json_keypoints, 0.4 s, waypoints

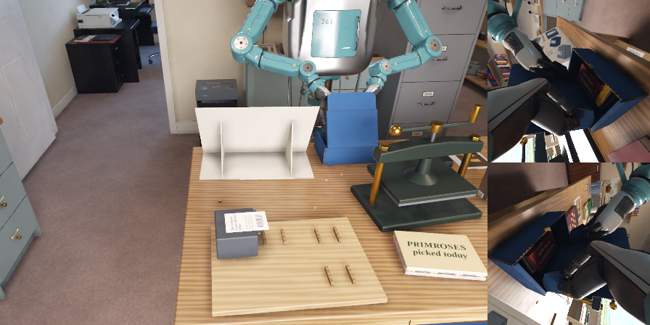R 436 -77 142, 67 -16 -72, 18 98 -6, 1, tips 14 29 124, 20 43 123, 4 46 123. L 434 80 143, 66 19 -73, -22 97 6, 0, tips 15 -31 124, 20 -44 123, 4 -45 123. Base. Camera 1692 -473 755, -85 4 -53, 5 100 -1
{"right": {"points": [355.9, -57.8, 228.9, 434.6, -87.3, 142.6, 438.2, -67.0, 141.5], "thumb": [14.4, 28.9, 124.1], "index": [20.2, 42.8, 122.9], "middle": [4.2, 46.2, 123.3]}, "left": {"points": [354.7, 57.4, 229.9, 431.6, 89.8, 143.1, 435.9, 70.3, 142.0], "thumb": [14.9, -30.5, 124.0], "index": [20.1, -44.0, 123.2], "middle": [4.3, -44.8, 123.0]}, "base": [0.0, 0.0, 0.000]}

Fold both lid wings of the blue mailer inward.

{"right": {"points": [317.2, -58.7, 172.5, 418.7, -87.6, 114.7, 422.5, -67.8, 114.8], "thumb": [15.9, 39.9, 121.5], "index": [19.4, 38.4, 120.9], "middle": [4.2, 46.6, 123.4]}, "left": {"points": [316.5, 57.7, 172.3, 416.5, 90.5, 113.7, 421.0, 71.0, 113.9], "thumb": [16.2, -42.8, 120.7], "index": [19.6, -38.0, 120.4], "middle": [4.3, -44.6, 122.9]}, "base": [0.1, -0.1, 0.000]}
